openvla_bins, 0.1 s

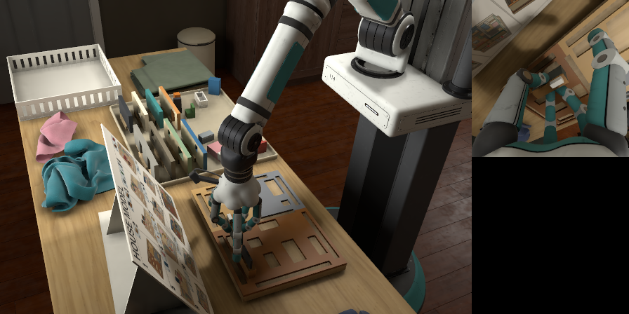R 0 156 1104, -3 80 60, 94 -17 28, 15, tips 0 -17 146, 89 -29 145, 9 12 146, -9 12 146, -89 -29 145. Base. Camera 867, 3 -80 -60

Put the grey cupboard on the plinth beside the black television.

128 131 128 128 127 127 1 128 128 128 128 128 128 128 128 128 128 128 128 128 128 128 128 128 128
